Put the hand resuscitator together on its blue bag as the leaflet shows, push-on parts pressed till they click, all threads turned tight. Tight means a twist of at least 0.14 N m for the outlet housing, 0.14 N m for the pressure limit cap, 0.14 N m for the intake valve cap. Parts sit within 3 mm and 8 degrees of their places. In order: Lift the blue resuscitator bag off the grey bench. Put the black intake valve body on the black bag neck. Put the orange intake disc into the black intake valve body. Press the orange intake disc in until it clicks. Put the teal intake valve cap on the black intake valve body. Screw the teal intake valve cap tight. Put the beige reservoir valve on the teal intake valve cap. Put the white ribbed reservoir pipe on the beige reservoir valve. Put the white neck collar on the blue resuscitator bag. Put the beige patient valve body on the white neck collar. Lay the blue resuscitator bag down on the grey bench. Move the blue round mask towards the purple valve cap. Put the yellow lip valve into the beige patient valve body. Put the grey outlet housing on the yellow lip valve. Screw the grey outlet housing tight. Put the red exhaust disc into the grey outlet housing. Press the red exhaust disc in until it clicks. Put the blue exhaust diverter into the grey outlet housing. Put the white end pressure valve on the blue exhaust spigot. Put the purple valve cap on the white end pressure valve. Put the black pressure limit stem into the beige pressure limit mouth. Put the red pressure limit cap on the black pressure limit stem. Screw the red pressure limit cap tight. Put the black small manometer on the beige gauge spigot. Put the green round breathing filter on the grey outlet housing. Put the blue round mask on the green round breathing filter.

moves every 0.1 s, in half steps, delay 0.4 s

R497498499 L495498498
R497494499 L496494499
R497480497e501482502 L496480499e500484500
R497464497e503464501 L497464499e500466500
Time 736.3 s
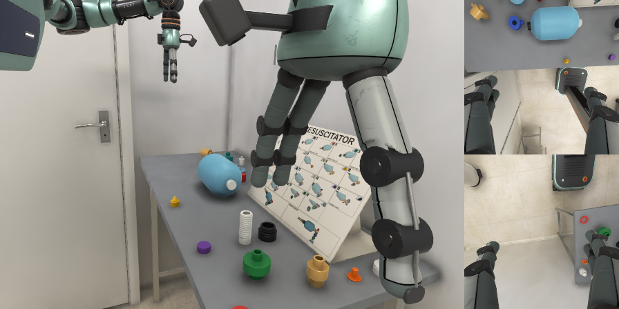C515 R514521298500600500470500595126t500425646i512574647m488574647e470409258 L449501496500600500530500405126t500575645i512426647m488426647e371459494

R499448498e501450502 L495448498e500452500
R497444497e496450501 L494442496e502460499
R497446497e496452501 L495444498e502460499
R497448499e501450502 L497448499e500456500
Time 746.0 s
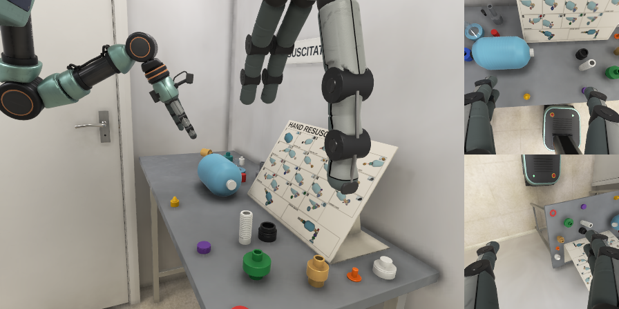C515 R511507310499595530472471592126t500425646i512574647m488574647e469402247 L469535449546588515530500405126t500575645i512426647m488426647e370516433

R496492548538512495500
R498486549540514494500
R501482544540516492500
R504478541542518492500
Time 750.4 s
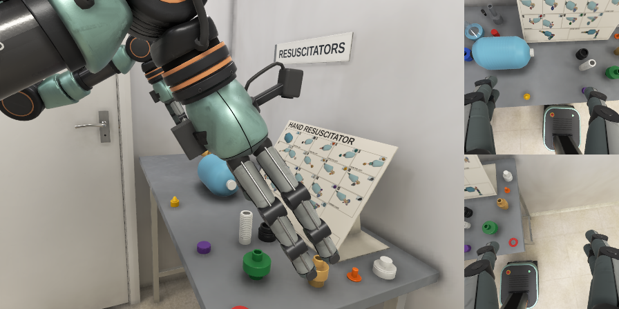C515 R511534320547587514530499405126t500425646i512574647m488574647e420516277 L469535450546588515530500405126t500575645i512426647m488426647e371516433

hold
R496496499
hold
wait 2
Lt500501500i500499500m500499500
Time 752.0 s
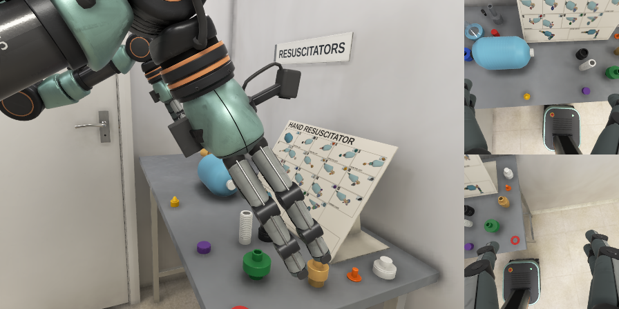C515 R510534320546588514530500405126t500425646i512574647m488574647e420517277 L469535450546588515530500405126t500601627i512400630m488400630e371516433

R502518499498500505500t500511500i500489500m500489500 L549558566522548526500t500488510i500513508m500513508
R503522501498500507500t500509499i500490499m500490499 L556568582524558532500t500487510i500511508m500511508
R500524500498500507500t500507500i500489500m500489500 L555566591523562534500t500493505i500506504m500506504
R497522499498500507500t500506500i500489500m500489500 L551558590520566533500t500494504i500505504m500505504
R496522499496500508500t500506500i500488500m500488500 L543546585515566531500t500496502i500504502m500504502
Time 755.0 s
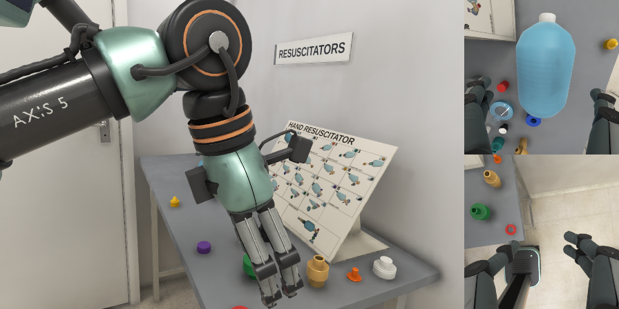C515 R509550321530595510531501405067t500458646i512541646m488541646e422519285 L492564497500600500408500460126t500583641i512419642m488419642e423499457

L497542499
L497532499
L497522499
L497512499
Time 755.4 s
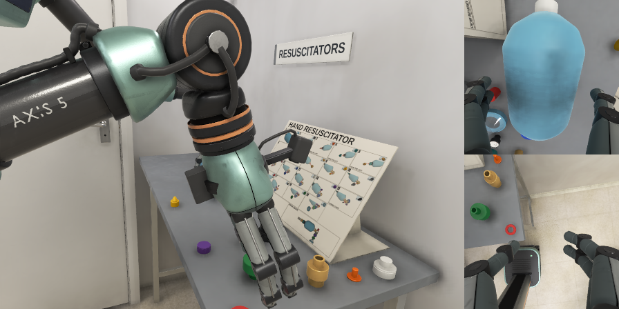C515 R509550321530595510531501405067t500458646i512541646m488541646e422519285 L491575496499600500409499460126t500582641i512419642m488419642e425499455

L497504499
hold
hold
hold
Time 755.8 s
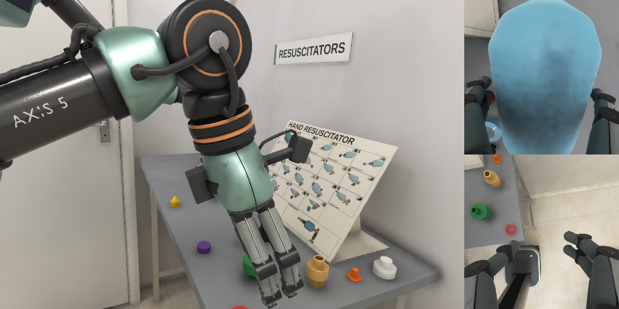C515 R509550321530595510531501405067t500458646i512541646m488541646e422519285 L491582496499600500409499460126t500582641i512419642m488419642e428497454

hold
L497496497
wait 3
Lt500493504i500504503m500504503
hold
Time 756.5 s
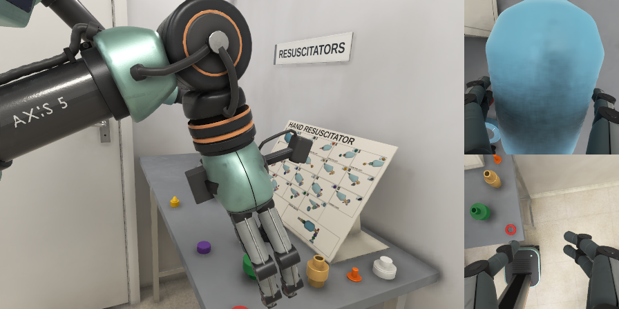C515 R509550321530595510531501405067t500458646i512541646m488541646e422519285 L491582496499600500409499460126t500582641i512419642m488419642e429497454

Li500505503m500505503
Li500507502m500507502
Lt500499501i500507502m500507502
Lt500498501i500504501m500504501
Lt500497500i500505500m500505500
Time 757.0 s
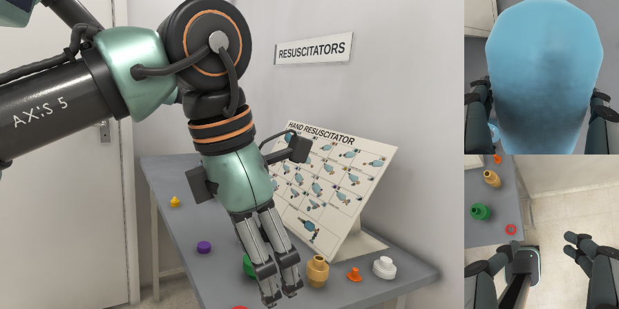C515 R509550321530595510531501405067t500458646i512541646m488541646e422519285 L491582496499600500409499460126t500577644i512422645m488422645e428497454

Lt500496500i500505500m500505500
Lt500501500i500502500m500499500
Lt500483505i500512503m500512503
Lt500462506i500527505m500528505
Lt500446503i500540504m500541504
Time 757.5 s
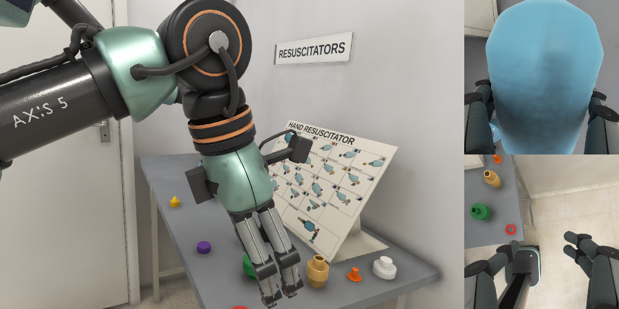C515 R509550321530595510531501405067t500458646i512541646m488541646e422519285 L491582496499600500409499460126t500574646i512429647m488429647e428497454

Li500541503m500541503
Lt500451500i500544502m500544502
hold
hold
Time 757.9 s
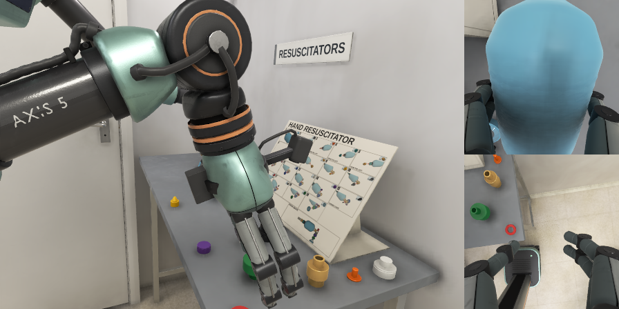C515 R509550321530595510531501405067t500458646i512541646m488541646e422519285 L491582496499600500409499460120t500569647i512432647m488432647e428497454

R520526502494492508500 L497478499
R540554505487484517500 L498452501
R554574515484472527500 L501420502
R555578525483464531500 L501400502
R546566528487464530500 L499400498
R529546528492470524500 L497414497
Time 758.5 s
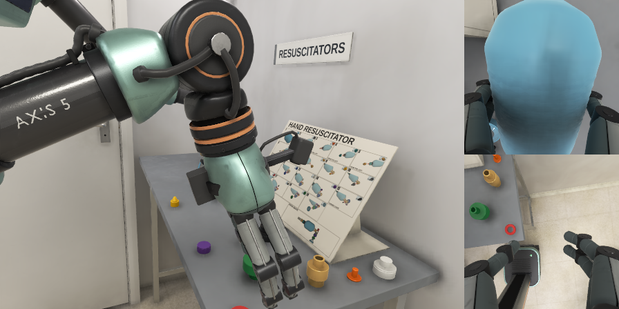C515 R510552321528596510533500405067t500458646i512541646m488541646e424519286 L491581496499600500409499460117t500566647i512432647m488432647e428498454

R510522518495482515500 L494446496
R503506508498492505500
hold
hold
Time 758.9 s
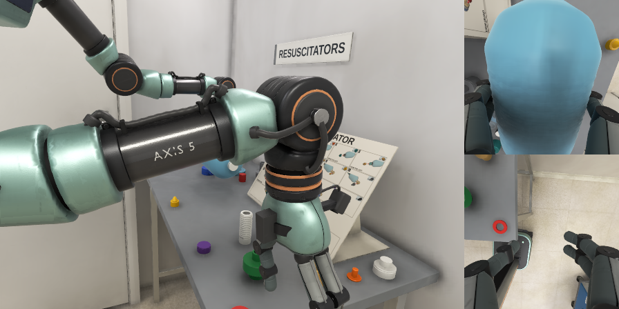C515 R521567326506600503553499415067t500458646i512541646m488541646e442518300 L491564497500600500409500460117t500566647i512432647m488432647e422500456

L499496498
hold
L499496498
R499500496 L499496498
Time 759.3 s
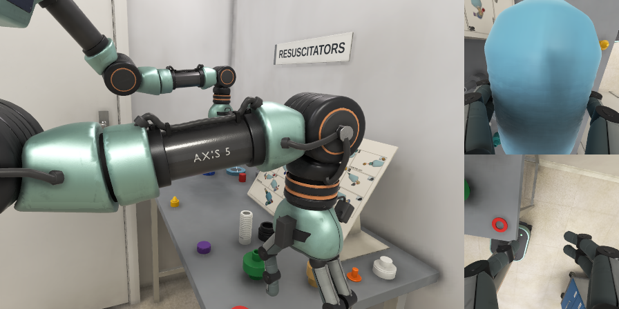C515 R523570328500600500560501420067t500458646i512541646m488541646e447517304 L491557496500600500409500460117t500566647i512432647m488432647e421500457

hold
Lt500453500i500545502
hold
hold
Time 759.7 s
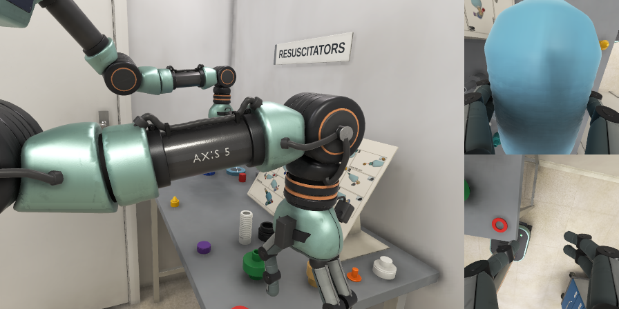C515 R523570328500600501560501420067t500458646i512541646m488541646e447517304 L491557496499600500409499460117t500566647i512432647m488432647e421500457

B501501502
B503504511
B508509525
B513516542
B517521555
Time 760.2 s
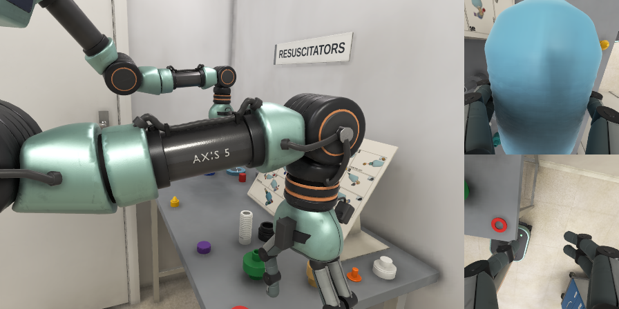C515 R523570328500600501560501420067t500458646i512541646m488541646e447517304 L491557496499600500409499460117t500567647i512432647m488432647e422500457

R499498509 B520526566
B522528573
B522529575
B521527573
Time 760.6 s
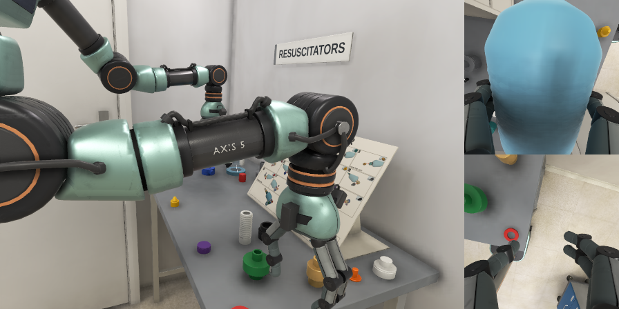C515 R526570343500600501566501425067t500458646i512541646m488541646e451517312 L481557508499600501412500452117t500567647i512432647m488432647e417500463

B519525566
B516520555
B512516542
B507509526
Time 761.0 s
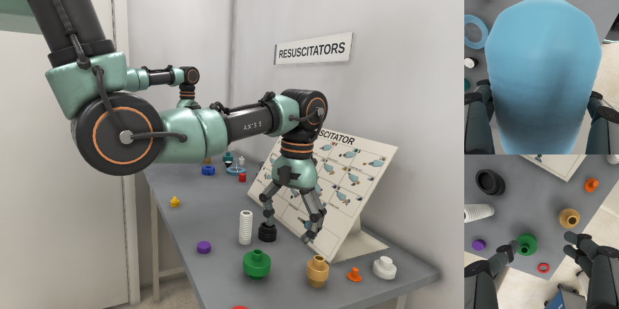C515 R530570387500600500580501440067t500458646i512541646m488541646e463517338 L452558539499600500424499435117t500566647i512432647m488432647e399500479

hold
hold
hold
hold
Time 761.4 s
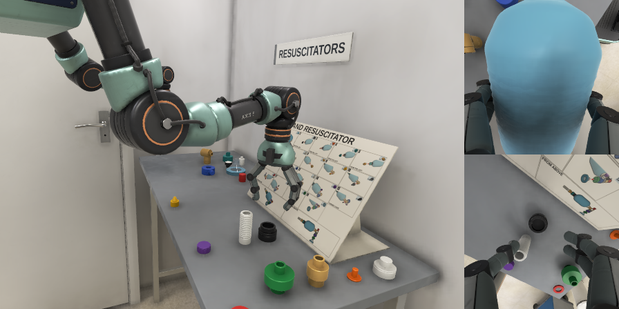C515 R526570417500600500588500452067t500458646i512541646m488541646e467517361 L426558556500600499434499425117t500567647i512432647m488432647e381500490

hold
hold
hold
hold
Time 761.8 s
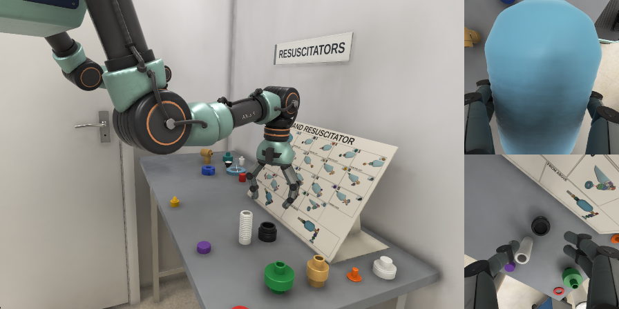C515 R526570417500600501588501453067t500458646i512541646m488541646e468517363 L425557555500600500435500424117t500567647i512432647m488432647e379500490

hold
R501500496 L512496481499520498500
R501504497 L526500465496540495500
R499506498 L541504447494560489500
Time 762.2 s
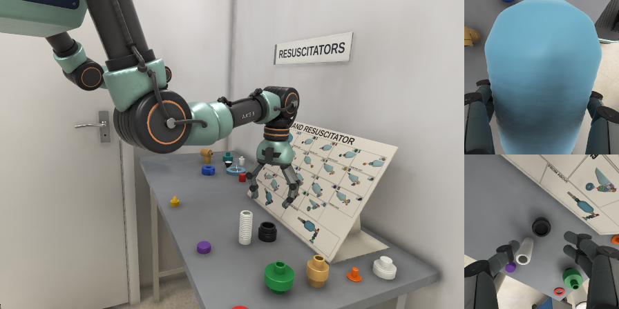C515 R526570418500600500588500453067t500458646i512541646m488541646e468517363 L425558556500600500435499424117t500567647i512432647m488432647e379500491

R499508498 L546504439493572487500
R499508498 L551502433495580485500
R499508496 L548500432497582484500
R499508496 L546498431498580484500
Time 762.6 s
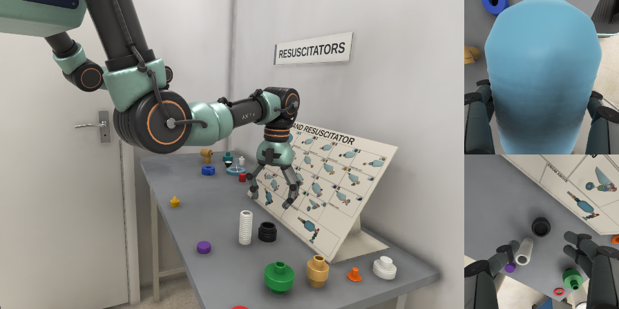C515 R526571418500600500588501453067t500458646i512541646m488541646e468517363 L429558552502600498422500437117t500567647i512432647m488432647e380501489

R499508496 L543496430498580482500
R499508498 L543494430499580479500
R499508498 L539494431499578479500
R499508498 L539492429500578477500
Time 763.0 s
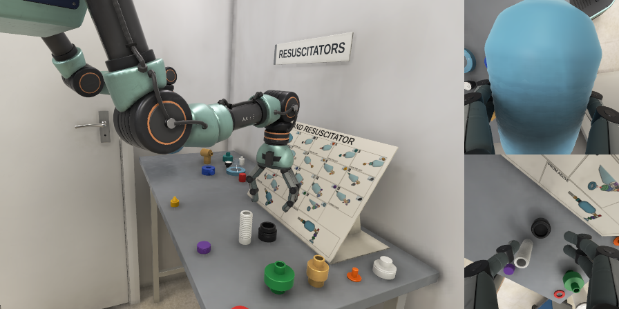C515 R526573418500600500588501453067t500458646i512541646m488541646e468517363 L439559539509599492401508488117t500567647i512432647m488432647e382505484

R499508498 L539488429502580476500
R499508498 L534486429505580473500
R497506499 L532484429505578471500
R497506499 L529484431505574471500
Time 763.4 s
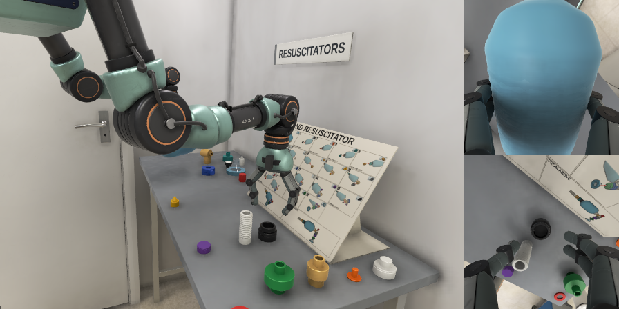C515 R526575418500600500588501453067t500458646i512541646m488541646e468517363 L448558525516597483412522542117t500567647i512432647m488432647e384508477

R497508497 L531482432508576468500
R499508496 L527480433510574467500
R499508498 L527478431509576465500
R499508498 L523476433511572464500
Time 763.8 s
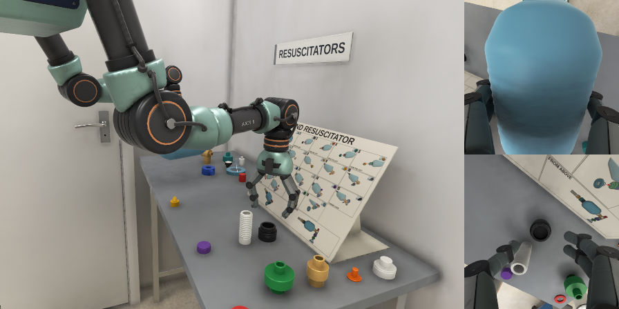C515 R526577418500600501588501453067t500458646i512541646m488541646e468517363 L456556510523594475453533582117t500567647i512432647m488432647e386512470

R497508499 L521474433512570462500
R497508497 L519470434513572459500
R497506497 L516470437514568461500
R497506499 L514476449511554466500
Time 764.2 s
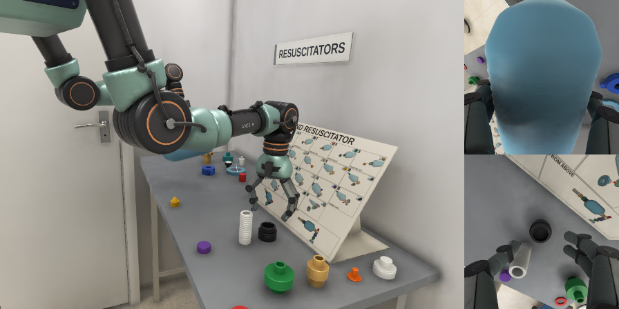C515 R526579418500600500588501453067t500458646i512541646m488541646e468517363 L462552496530590467509532594117t500567647i512432647m488432647e387514463

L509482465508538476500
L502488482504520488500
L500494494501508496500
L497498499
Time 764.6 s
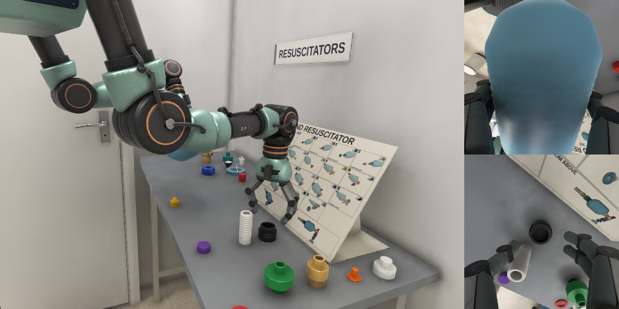C515 R526581417500600500588501453067t500458646i512541646m488541646e468517363 L466547483536584460558514580117t500567647i512432647m488432647e389516455

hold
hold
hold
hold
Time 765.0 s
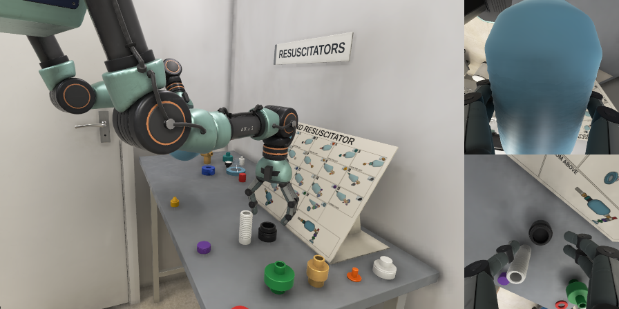C515 R526581417500600500588501453067t500458646i512541646m488541646e468517363 L468545480537582457569507572117t500567647i512432647m488432647e389516452

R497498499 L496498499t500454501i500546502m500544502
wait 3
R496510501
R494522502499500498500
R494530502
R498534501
